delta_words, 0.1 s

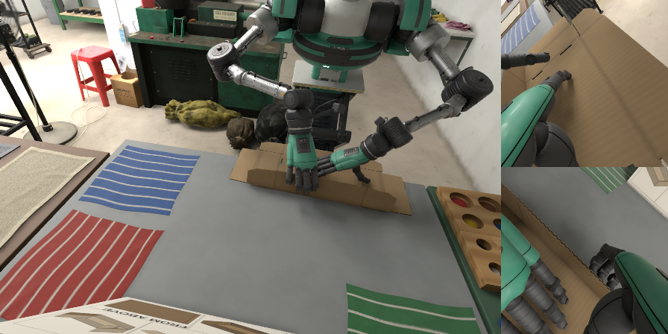R 183 522 580, 13 98 18, 4 17 -98, 96, tips 18 -31 114, 23 86 106, 4 85 111, -13 78 106, -32 69 91. L 292 565 622, 3 100 -2, 97 -3 -23, 96, tips 16 38 105, 27 -143 97, 6 -155 100, -18 -145 97, -38 -123 85. Base. Camera 1357, 3 65 76, 100 -5 0

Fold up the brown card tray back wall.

R right 3 down 4 away 12 ccw 1 close 1t500500500i500494499m500499500r500500500l500500500 L right 3 down 10 tipright 1t499499501i500500500m498511511r500500500l500500500
